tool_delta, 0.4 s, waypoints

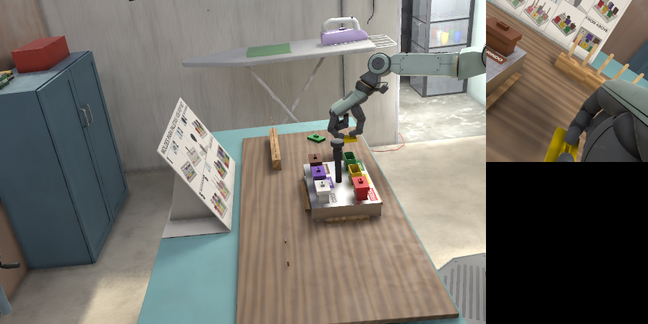R 270 659 1447, 0 99 -10, -100 1 5, 4, tips 22 38 128, 24 70 131, 8 52 79, -13 49 71. Base. Camera 724, -5 44 90, 99 12 0

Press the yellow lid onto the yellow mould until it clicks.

R554502485496501533496t500504498i501493497m500501498r500501497 B500500500
